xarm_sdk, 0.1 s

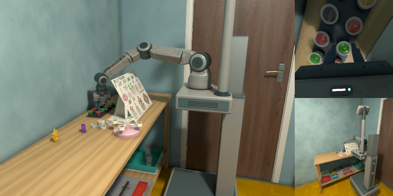R 692 103 37, 10 -17 -98, -86 -52 0, 38. Base. Camera -34 1408 525, 28 -92 -27, -96 -29 0
arm.set_servo_cartesian([692.3, 103.5, 36.9, -179.8, -11.3, -58.8])
arm.set_gripper_position(293)
base.move(0.0, 0.0, 0.0)

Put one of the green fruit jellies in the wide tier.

arm.set_servo_cartesian([692.3, 103.6, 43.7, -179.8, -11.4, -58.8])
arm.set_gripper_position(280)
